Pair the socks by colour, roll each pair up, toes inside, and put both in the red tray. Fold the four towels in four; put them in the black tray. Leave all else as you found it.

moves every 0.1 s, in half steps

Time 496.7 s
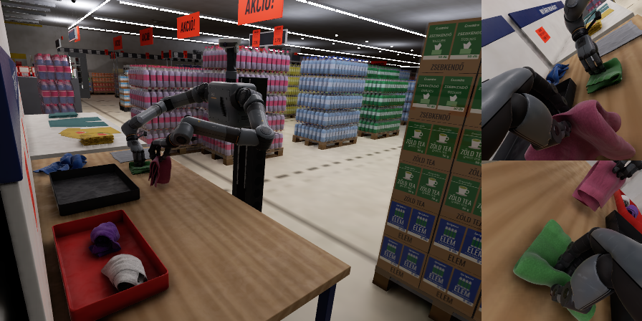C517 R359628633502600496557496418013t516535622i525565624m506563624r486561621e377553729 L406597567469593520579537451006t516461622i525439624m506438624r487443621e526568563

hold
Rm500497499
hold
Ri499492498m500497499
hold
hold
Rr500499500
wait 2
R502492498496500497500
R503484496495500495500
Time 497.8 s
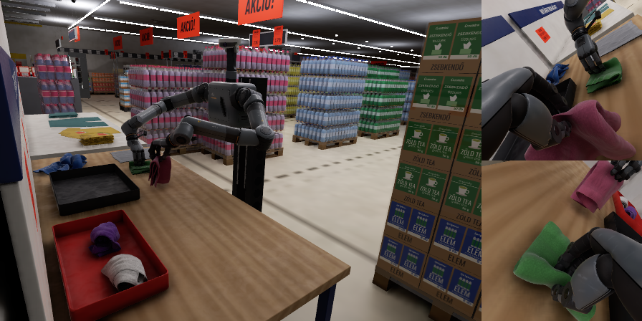C517 R359626633503600495557494418012t515534622i525564624m506562624r486560621e377553729 L406598567469593520579537451006t516461622i525439624m506438624r487443621e526568563

R505480495493500494500t503511497
R503478495493500494500m500497499
R503476495493500494500r500499500 L500500500
R503476496493500496500
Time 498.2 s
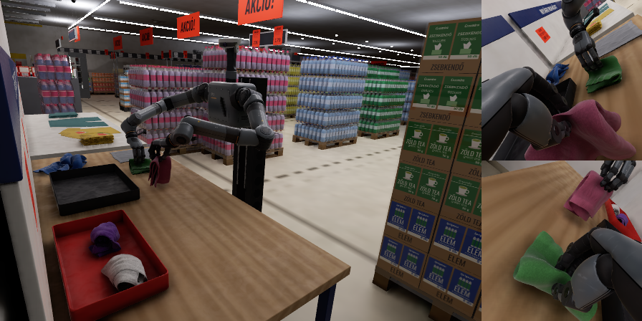C517 R360622632507599490557487419009t516536622i525562623m506561624r486559621e377553731 L406598567469593520579537451006t516461622i525439624m506438624r487443621e526568563

R503474496493500496500i499493499
R502476498493500494500m500497499
R502474498493500494500t503510497r500499500
R500474500493500494500e500492508
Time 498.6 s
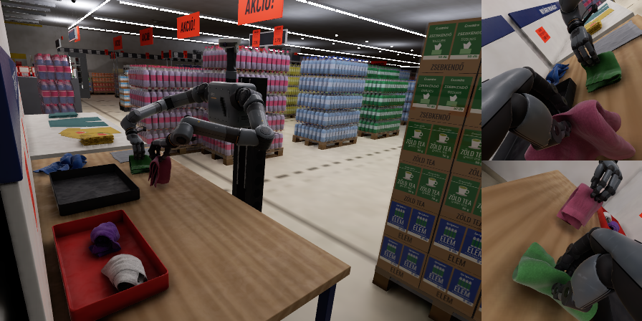C517 R361616631511598484556481420008t516537622i525561624m506561624r486559621e378552733 L406598567469593520579537451006t516461622i525439624m506438624r487443621e526568563

R498472500493502494500t503511497i500494498m500496499r500498500e500488510
R498472498493506494500
R496472497491510494500i499493498
R495472497491514494500
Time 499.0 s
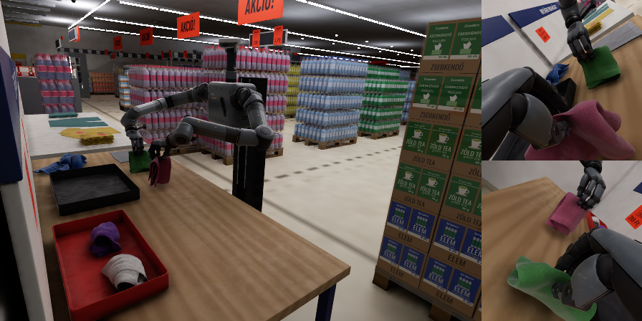C517 R360610630514596478551474418007t516537622i525561624m506561624r486558621e378550735 L406598567469593520579537451006t516461622i525439624m506438624r487443621e526568563

R493470496493518494500
R493468496493522496500m500495499
R491466494491524496500r500499499
R491466494491526496500t503511497
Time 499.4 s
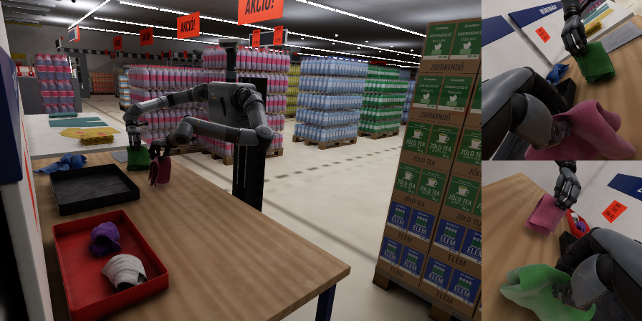C517 R358603629513594470536467413007t516537622i525561624m506561625r487557621e379547740 L406598567469593520579537451006t516461622i525439624m506438624r487443621e526568563

R491468492491528496500i499493498r500498500
R491468492492528498500t503512496m500495498
R493480496494518499500i499492498
R498492500
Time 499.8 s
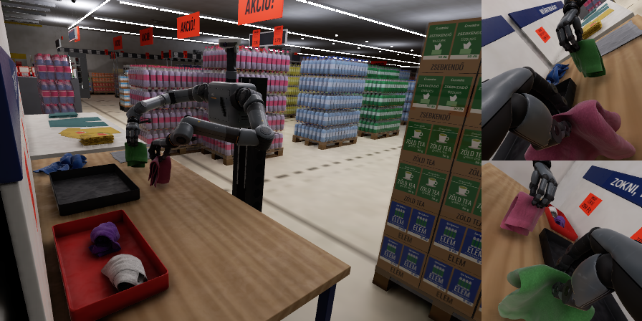C517 R356597628509593463521462410007t515537622i525561624m506561625r487556622e381543745 L406598567469593520579537451006t516461622i525439624m506438624r487443621e526568563

Rm500494498
Rt503512496
R500502500r500499499
Ri499492497
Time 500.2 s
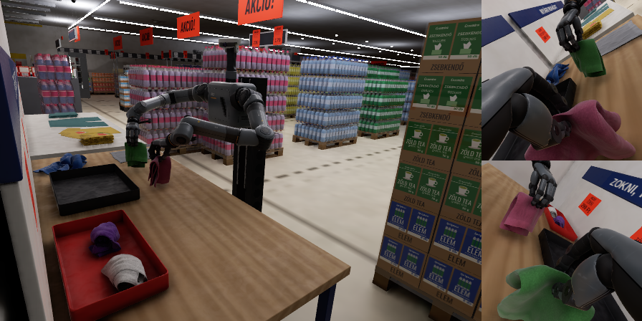C517 R356597628509593463521462410007t515537622i525560624m506560625r487556621e381543745 L406598567469593520579537451006t516461622i525439624m506438624r487443621e526568563

Rt503513496
Rr500499500
hold
hold
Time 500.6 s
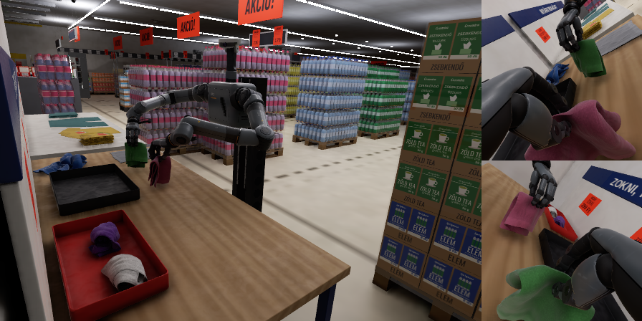C517 R356598628509593463521462410007t515537623i525560624m506560625r487556621e381544745 L406598567469593520579537451006t516461622i525439624m506438624r487443621e526568563

hold
hold
hold
hold
